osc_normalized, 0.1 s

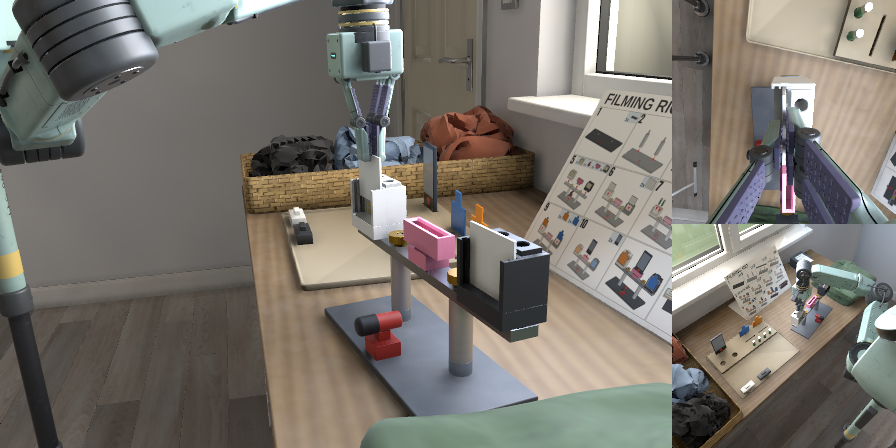R 660 -128 228, 1 0 -100, 99 15 1, 2. Base. Camera 464 -927 376, 17 94 -29, 98 -19 -5

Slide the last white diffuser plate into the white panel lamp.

[0.000, -0.001, -0.012, 0.000, 0.000, 0.000, 1.00, 0.000, 0.000, 0.000]
